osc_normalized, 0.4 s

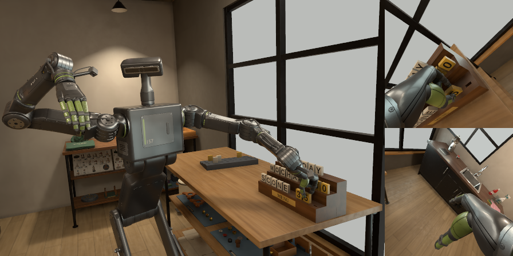R 304 -388 466, 0 0 -100, 100 0 0, 96, tips 15 -12 123, 21 106 124, 4 106 125, -13 107 122, -28 104 102. L 587 408 95, -19 15 -97, -27 -96 -10, 8, tips 15 -31 125, 16 -62 126, 7 -45 63, -11 -43 56, -22 -42 51. Base. Camera 1204 -617 566, -80 58 -15, 60 80 -6

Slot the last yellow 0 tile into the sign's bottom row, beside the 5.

[0.002, -0.002, -0.001, 0.000, 0.000, 0.000, -1.00, 0.000, 0.000, 0.000, 0.000, 0.000, 0.000, 0.000, 0.000, 0.000, 0.000, 0.000, 0.000, 0.000, 0.000, 0.000, -0.005, 0.007, 0.176, 0.005, 0.010, -0.126, 0.60, 0.000, 0.038, 0.000, -0.002, -0.042, 0.000, 0.000, 0.003, 0.035, 0.001, 0.011, 0.037, 0.003, 0.009, 0.032, 0.000, 0.000, 0.000]
